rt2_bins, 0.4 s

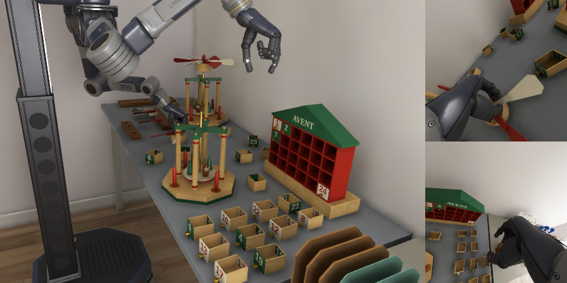R 404 -623 443, 0 0 -100, 86 -50 0, 22, tips 15 21 124, 15 73 126, 7 43 74, -10 40 66, -21 39 59. L 424 18 54, 2 -2 -100, -94 34 -3, 6, tips 15 -36 124, 25 -56 125, 8 -57 125, -10 -43 56, -22 -41 51. Base. Camera -63 -1313 568, 41 83 -37, 90 -43 4

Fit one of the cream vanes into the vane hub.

0 128 128 128 128 128 128 195 128 128 128 128 128 128 128 128 128 128 128 128 128 128 128 127 128 128 128 128 119 255 129 127 127 128 128 128 128 128 128 128 128 128 128 128 128 128 128 128
